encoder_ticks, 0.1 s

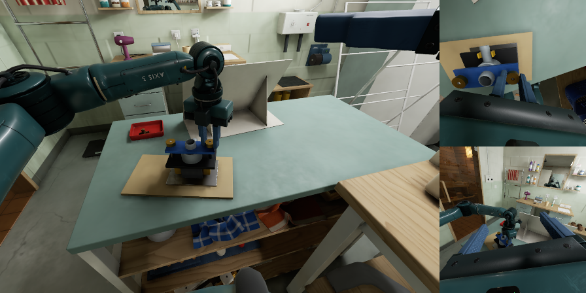R joints 68 31 -7 138 -107 84 13, 361 -92 438, 63 78 -7, 75 -58 32, 110. L joints 97 25 -87 84 -84 96 46, 508 94 134, 0 -1 -100, -24 -97 1, 26. Torso joints 357. Base. Camera 115 12 437, 77 11 -62, 14 -99 0
2827,2399,1963,3618,825,3005,2197,110,3150,2331,1054,3001,1087,3137,2568,26,357,0,0,2048

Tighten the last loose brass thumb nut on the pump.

2827,2399,1963,3619,826,3005,2197,110,3143,2331,1065,3005,1079,3145,2259,0,357,0,0,2048
